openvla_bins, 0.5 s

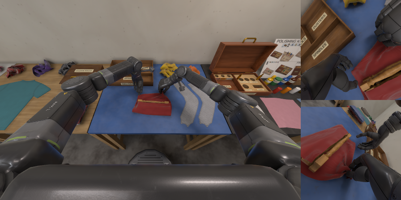R 97 -61 762, 1 47 88, -100 0 1, 0, tips 17 44 125, 21 57 125, 3 50 127, -12 47 122, -27 48 110. L -77 -57 737, -4 93 35, -7 35 -93, 46, tips 15 -16 124, 21 -77 125, 4 -77 125, -13 -78 122, -28 -79 109. Base. Head 0 54. Camera 624, 0 -57 -82

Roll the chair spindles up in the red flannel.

129 130 136 115 127 128 0 128 128 128 128 128 128 128 128 128 128 128 128 128 128 128 118 127 120 150 143 139 121 128 128 128 128 128 128 128 128 128 128 128 128 128 128 128 128 128 128 128 128
